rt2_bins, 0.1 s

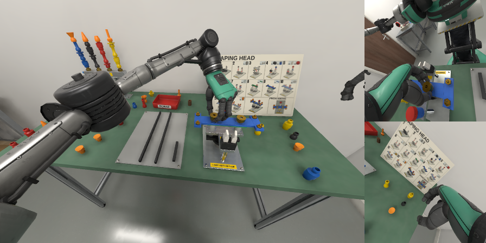R 528 -459 214, -2 0 -100, 99 17 -2, 40, tips 15 19 124, 23 74 126, 7 75 125, -10 41 66, -21 39 60. L 505 -58 151, -1 0 -100, 80 60 0, 22, tips 15 -27 124, 24 -64 125, 6 -63 124, -10 -43 56, -22 -42 51. Base. Head 7 31. Camera 165 8 409, 75 11 -65, 12 -99 -2

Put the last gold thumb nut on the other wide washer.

0 128 128 128 128 128 128 148 128 128 128 128 128 128 128 128 128 128 128 128 128 128 128 128 128 128 128 128 170 191 128 129 128 128 128 128 128 127 128 128 128 128 128 128 128 128 128 128 128 128
